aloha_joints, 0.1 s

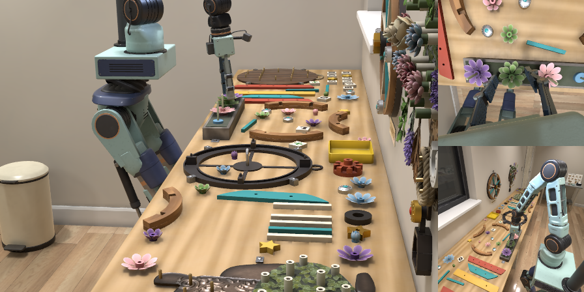R joints 33 18 6 138 7 20 -52, 339 -135 895, 9 4 -99, 32 -95 -1, 72. Torso joints 373. Base. Camera 678 -2303 1368, -16 94 -29, 99 16 -3
[0.578, 0.315, 0.112, 2.411, 0.122, 0.351, -0.908, 0.52, 0.373, 0.000, 0.000, 0.000]

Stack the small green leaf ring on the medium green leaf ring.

[0.525, 0.255, 0.090, 2.357, 0.094, 0.466, -0.826, 0.44, 0.373, 0.000, 0.000, 0.000]
